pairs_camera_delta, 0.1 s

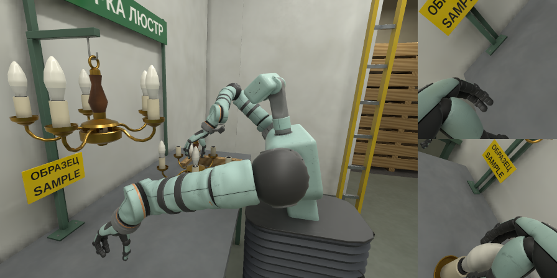R -56 71 893, -2 97 24, -99 2 -13, 42, tips 12 12 104, 20 66 106, 5 67 105. L -237 290 529, -2 97 24, 97 8 -25, 45, tips 12 -10 104, 20 -68 105, 6 -68 105. Base. Camera 498, 2 -97 -24

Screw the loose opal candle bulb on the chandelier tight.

R: position x=+0 y=+0 z=+0 rotation rx=+0.0 ry=-23.3 rz=-5.8 grip=+1 thumb thumb_x=+0 thumb_y=+0 thumb_z=+0 index index_x=+0 index_y=+0 index_z=+0 middle middle_x=+0 middle_y=+0 middle_z=+0 | L: position x=+0 y=+0 z=+0 grip=+1 thumb thumb_x=+0 thumb_y=-1 thumb_z=+0 index index_x=+0 index_y=+0 index_z=+0 middle middle_x=+0 middle_y=+0 middle_z=+0 | base forward=+0 left=+0 turn_left=+0.0
